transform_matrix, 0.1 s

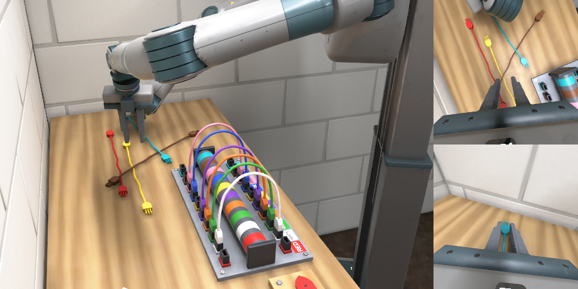R 802 -221 16, 54 -68 -50, -78 -62 0, 23. L 647 144 112, 5 -22 -97, -98 -19 0, 32. Base. Camera 229 1283 710, 14 -88 -46, -99 -15 -1
right matrix: 0.307 -0.784 0.540 0.802 -0.389 -0.621 -0.680 -0.221 0.869 -0.002 -0.496 0.016; gripper: 0.023
left matrix: 0.188 -0.981 0.046 0.647 -0.956 -0.194 -0.221 0.144 0.226 -0.002 -0.974 0.112; gripper: 0.032
base: 0.000 0.000 0.000

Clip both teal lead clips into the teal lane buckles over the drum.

right matrix: 0.322 -0.784 0.531 0.802 -0.409 -0.621 -0.669 -0.221 0.854 -0.002 -0.521 0.017; gripper: 0.000
left matrix: 0.193 -0.980 0.044 0.645 -0.958 -0.198 -0.209 0.142 0.214 -0.002 -0.977 0.112
